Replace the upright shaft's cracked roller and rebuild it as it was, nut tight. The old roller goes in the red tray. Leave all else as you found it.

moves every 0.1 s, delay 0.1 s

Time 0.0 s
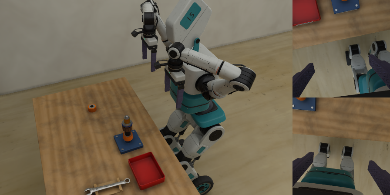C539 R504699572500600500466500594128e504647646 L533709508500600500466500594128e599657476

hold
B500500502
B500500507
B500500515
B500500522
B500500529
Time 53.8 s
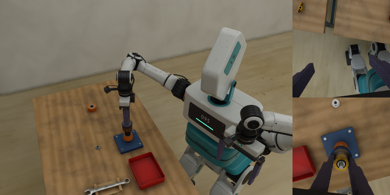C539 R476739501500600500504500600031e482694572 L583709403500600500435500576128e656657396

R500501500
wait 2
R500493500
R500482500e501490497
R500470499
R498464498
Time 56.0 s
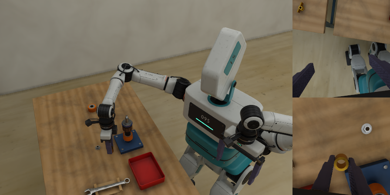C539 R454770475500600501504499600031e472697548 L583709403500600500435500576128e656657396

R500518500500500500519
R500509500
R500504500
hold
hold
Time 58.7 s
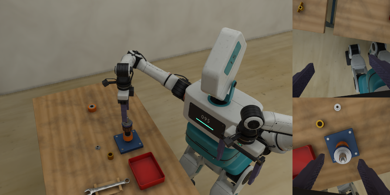C539 R475731500499600500504500600078e482690570 L583709403500600500435500576128e656657396

R501530500
R500519500500500500468
R500510500
R500504500
hold
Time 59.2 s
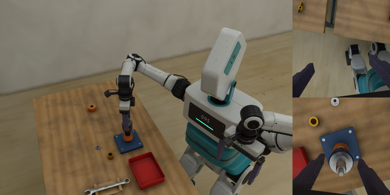C539 R476745501500600500504500600078e482696573 L583709403500600500435500576128e656657396

hold
hold
hold
hold
R500490500
R500479500
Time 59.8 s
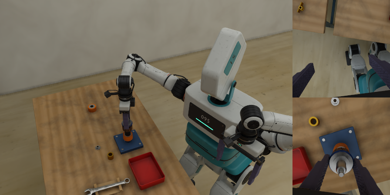C539 R476745501500600501504499600056e482696573 L583709403500600500435500576128e656657396

R500467500e501485495
R499459500
R494457503
R486463508
R473483516
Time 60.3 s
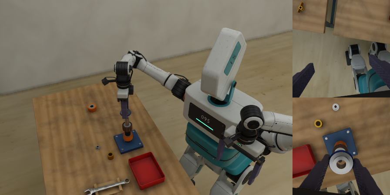C539 R474725502500600500504500600056e482690570 L583709403500600500435500576128e656657396

R463506521e503509511
R464525521e504515515
R471537517
R476545514500500501500
R479547512
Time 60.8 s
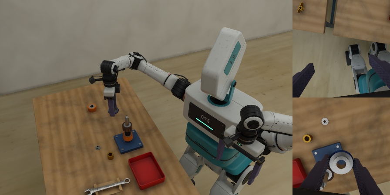C539 R458732511501600500504500600056e484695575 L583709403500600500435500576128e656657396

R481547511
R482547511
R482547511
R483547510
R488546507
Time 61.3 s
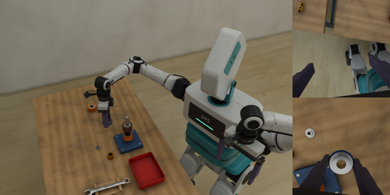C539 R446762518500600500504500600056e486705580 L583709403500600500435500576128e656657396

R493543503
R497532501
R500520500500500500519
R500509500
R500503500
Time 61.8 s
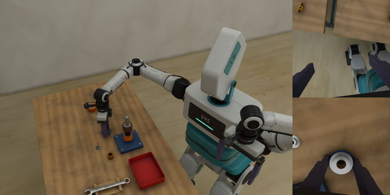C539 R443780519500600500504500600056e486708581 L583709403500600500435500576128e656657396

hold
hold
hold
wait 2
R500491500
R500480500e501495500
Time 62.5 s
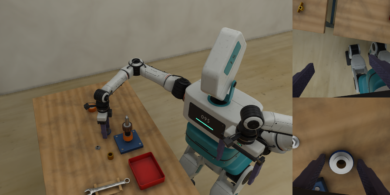C539 R443780519500600500504500600075e486708581 L583709403500600500435500576128e656657396

R502468499e501492500
R506459496e500492499
R514457492e499493498
R522459487e498490496
R526462485
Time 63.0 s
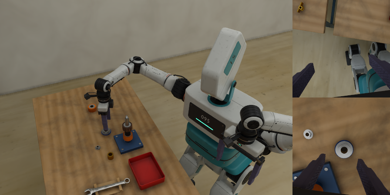C539 R447760517500600500504500600075e486705581 L583709403500600500435500576128e656657396

R528463484500500500500
R529464483
R529464483
R529463483
R529465483
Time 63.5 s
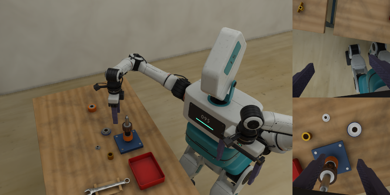C539 R463739508499600500504500600075e484698576 L583709403500600500435500576128e656656396

R529472483e497479486
R526483485
R516511491
R505538496
R500547500
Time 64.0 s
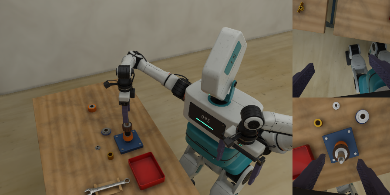C539 R476734501499600500504500600075e482691571 L583710403500600500435500576128e656656396

R500542500
R500531500
R500520500500500500468
R500510500
hold
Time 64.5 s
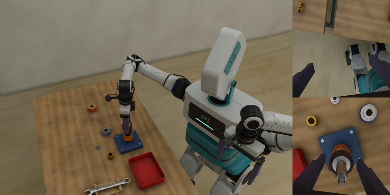C539 R476752501500600500504500600075e482698574 L583709403500600500435500576128e656656396

hold
R500500500
hold
hold
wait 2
R500492500
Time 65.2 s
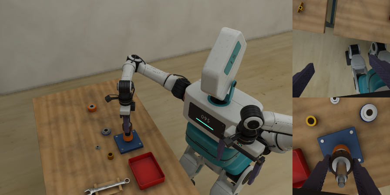C539 R476752501500600500504500600051e482699574 L583709403500600500435500576128e656656396

R500481500e501491498
R500470500e501487497
R500462500
R500459500
R501460499
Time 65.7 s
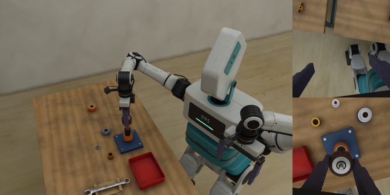C539 R476738501500600500504500600051e482694572 L583709403500600500435500576128e656657396

R503461494
R506465488
R513482474e498477479
R519501463
R519516461
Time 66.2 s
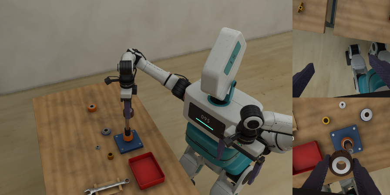C539 R480722492500600501504500600051e481683564 L583709403500600500435500576128e656656396

R518526463
R517532466
R516535469
R515536469e494501475
R515536470e495501472
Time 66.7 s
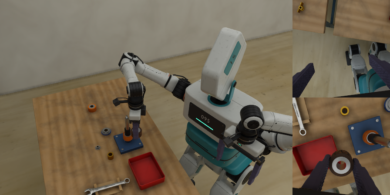C539 R490738473500600501504499600051e477680547 L583709403500600500435500576128e656656396

R515536470e495503470
R515536470
R514534471
R513531473
R510523480
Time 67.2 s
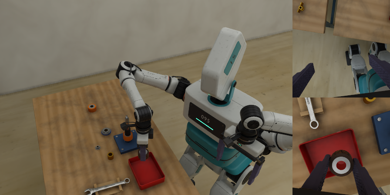C539 R498757457500600501504499600051e475682529 L583709403500600500435500576128e656656396

R507515487
R503507494
hold
hold
hold
